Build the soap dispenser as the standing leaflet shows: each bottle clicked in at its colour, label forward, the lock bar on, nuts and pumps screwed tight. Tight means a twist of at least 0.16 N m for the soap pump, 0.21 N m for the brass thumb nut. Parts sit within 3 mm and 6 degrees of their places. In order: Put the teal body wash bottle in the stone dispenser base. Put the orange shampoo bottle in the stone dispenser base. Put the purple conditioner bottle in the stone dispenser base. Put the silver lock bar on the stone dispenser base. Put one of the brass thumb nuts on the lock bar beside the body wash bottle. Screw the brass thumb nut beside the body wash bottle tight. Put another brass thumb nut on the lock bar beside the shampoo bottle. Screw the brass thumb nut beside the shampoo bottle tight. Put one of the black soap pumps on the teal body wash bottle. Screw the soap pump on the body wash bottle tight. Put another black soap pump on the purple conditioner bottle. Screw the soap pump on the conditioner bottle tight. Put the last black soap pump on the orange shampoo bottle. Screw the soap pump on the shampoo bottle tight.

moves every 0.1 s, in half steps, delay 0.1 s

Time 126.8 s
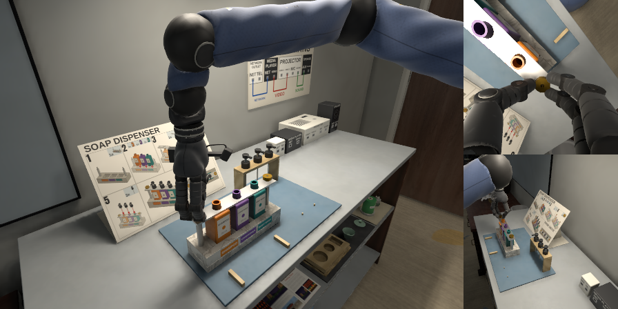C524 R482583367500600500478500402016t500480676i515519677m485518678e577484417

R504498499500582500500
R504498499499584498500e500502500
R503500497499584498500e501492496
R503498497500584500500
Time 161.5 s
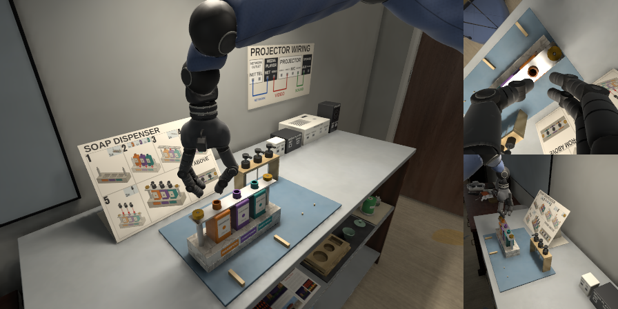C524 R489575382500600500400500505023t500477676i515523678m485523677e589461414

R550490612500482500500t500497501e563486553
R550490612500482500500e563486547
R550490610500482500500
R550490610502482499500
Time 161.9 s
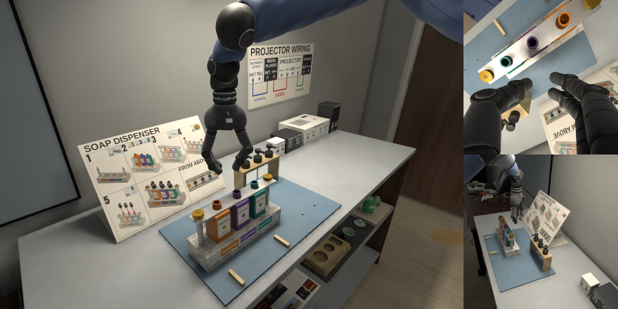C524 R501574407500600499400500491027t500474677i515524678m485524678e604457426

R547494609502482499500
R542496600502484499500
R538500587502488499500
R531502570502490499500
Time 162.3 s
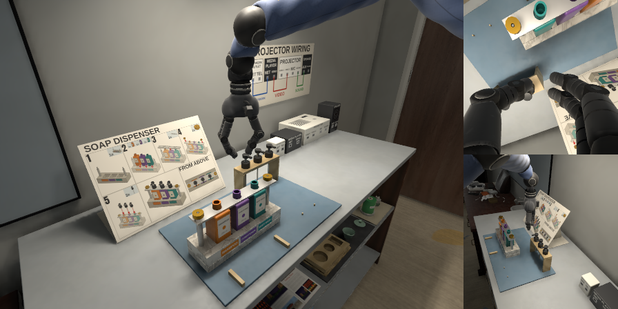C524 R511573430500600499402499478027t500474677i515524678m485524678e617456435

R523508552502494499500
R515514533502496499500
R507514517
R501506504
